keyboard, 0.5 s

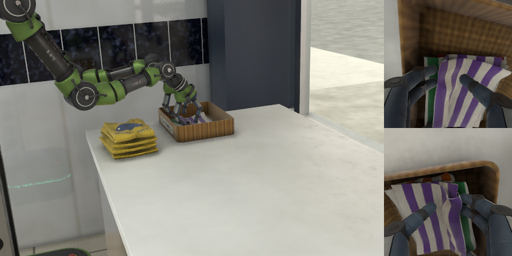R -42 575 1900, 7 99 8, -97 9 -24, 37, tips 0 -28 145, 12 26 146, -12 26 147. L -93 576 2045, 10 99 -2, 92 -9 38, 36, tips 0 27 145, 12 -26 147, -12 -24 147. Base. Camera 644, -2 30 95, 100 5 0

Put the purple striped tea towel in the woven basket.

R> a1 r3 s1 k1 j2 z4 thumb 0 1 0 index 0 -2 0 L> a2 r4 k1 j2 z5 thumb 0 -1 0 middle 0 1 0
